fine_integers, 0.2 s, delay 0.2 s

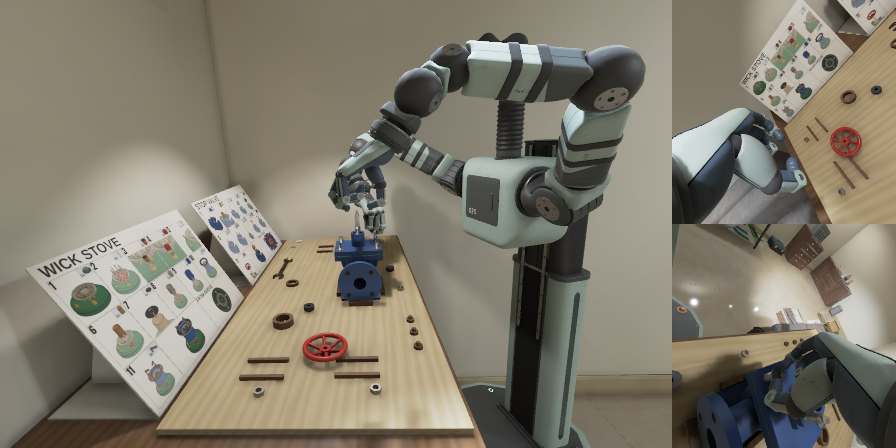R 427 -42 157, 0 0 -100, -26 97 0, 8, tips 13 24 91, 15 51 92, 5 38 54, -8 36 48. L 559 291 299, -1 0 -100, -98 21 1, 16, tips 14 -19 91, 14 -59 92, 5 -36 62, -8 -34 55. Base. Camera 700 819 417, -18 -95 -24, -98 20 -6
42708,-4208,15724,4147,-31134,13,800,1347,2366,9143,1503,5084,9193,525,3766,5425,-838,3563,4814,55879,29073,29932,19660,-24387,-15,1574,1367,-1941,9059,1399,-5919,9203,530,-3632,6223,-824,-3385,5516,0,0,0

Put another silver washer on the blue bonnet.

42728,-4165,15168,4148,-31140,20,0,1353,2721,8973,1588,4621,8996,527,3768,5416,-836,3566,4806,55867,29068,29937,19661,-24389,-23,1614,1375,-1951,9058,1399,-5925,9198,532,-3666,6176,-822,-3385,5526,4,5,0
